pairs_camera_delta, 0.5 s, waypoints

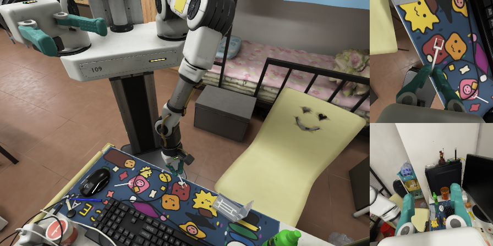R -153 -124 255, 88 39 -26, -46 60 -65, 72. L -28 174 656, 14 88 45, -90 31 -32, 3. Camera 655, 2 -69 -72

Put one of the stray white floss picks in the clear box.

R: position x=+0 y=+0 z=+0 rotation rx=-0.1 ry=+0.0 rz=+0.0 | L: position x=+115 y=+51 z=-48 rotation rx=+0.8 ry=-17.9 rz=-18.2 grip=-3
